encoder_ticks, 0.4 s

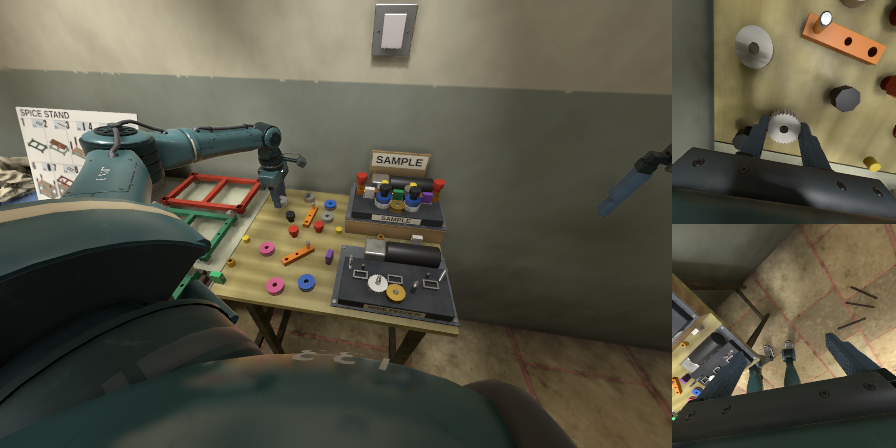R joints 105 31 -87 71 -81 104 -138, 546 -194 263, 0 0 -100, 0 -100 0, 110. L joints 83 70 -97 71 92 -77 -64, 465 534 30, 0 0 -100, -90 -44 0, 40. Torso joints 347. Base. Camera 96 48 479, 59 42 -69, 58 -81 0
3244,2402,1055,2858,1128,3232,472,110,2994,2849,949,2852,3096,1175,1320,40,347,0,0,2048

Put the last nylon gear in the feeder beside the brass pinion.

3244,2402,1055,2857,1128,3232,472,110,3058,2877,990,3016,3071,1073,1457,37,347,0,0,2048
